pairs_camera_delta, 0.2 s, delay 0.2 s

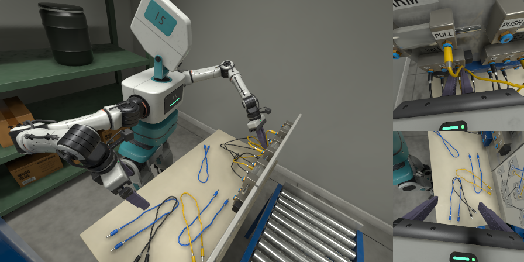R -194 183 575, 20 62 76, 59 54 -60, 128. L 379 85 985, 40 90 18, -60 41 -69, 13. Base. Camera 764, 14 -80 -59

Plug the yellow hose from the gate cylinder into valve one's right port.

R: position x=+2 y=+2 z=+0 rotation rx=+0.1 ry=-0.1 rz=+0.1 | L: position x=+6 y=+2 z=-4 rotation rx=+3.2 ry=-2.0 rz=+4.0 grip=-13 | base forward=+0 left=+0 turn_left=+0.0
